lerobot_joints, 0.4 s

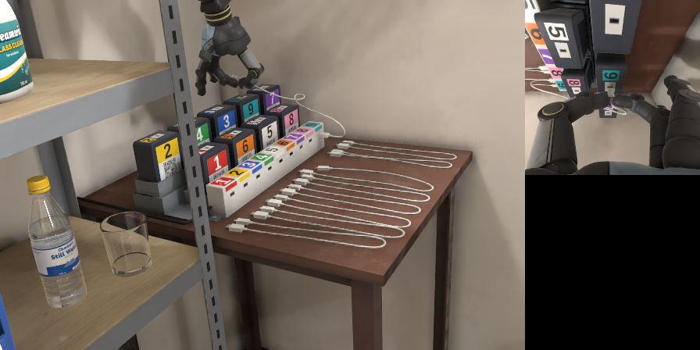R joints 18 72 -2 66 -28 38 9, 849 -358 181, 2 -34 -94, 99 -10 5, 5, tips 0 -17 158, 30 95 176, 0 11 160, -30 95 176. Torso joints 821. Base. Camera 192 822 484, 43 -82 -37, -90 -43 -9
{"j1.pos": 17.9, "j2.pos": 72.0, "j3.pos": -1.6, "j4.pos": 65.9, "j5.pos": -27.7, "j6.pos": 38.1, "j7.pos": 9.2, "grip.pos": 3, "thumb_x.pos": 0.0, "thumb_y.pos": -16.7, "thumb_z.pos": 157.5, "index_x.pos": 30.3, "index_y.pos": 94.7, "index_z.pos": 176.2, "middle_x.pos": 0.0, "middle_y.pos": 11.4, "middle_z.pos": 159.8, "ring_x.pos": -30.3, "ring_y.pos": 94.8, "ring_z.pos": 176.1, "t1.pos": 820.7, "forward.pos": 0.0, "left.pos": 0.0, "turn_left.pos": 0.0}

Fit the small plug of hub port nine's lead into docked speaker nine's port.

{"j1.pos": 18.1, "j2.pos": 72.4, "j3.pos": -1.6, "j4.pos": 65.8, "j5.pos": -27.6, "j6.pos": 38.0, "j7.pos": 9.0, "grip.pos": 0, "thumb_x.pos": 0.0, "thumb_y.pos": -1.3, "thumb_z.pos": 148.9, "index_x.pos": 30.3, "index_y.pos": 94.6, "index_z.pos": 176.3, "middle_x.pos": 0.0, "middle_y.pos": -12.5, "middle_z.pos": 145.5, "ring_x.pos": -30.3, "ring_y.pos": 94.9, "ring_z.pos": 176.0, "t1.pos": 819.8, "forward.pos": 0.0, "left.pos": 0.0, "turn_left.pos": 0.0}
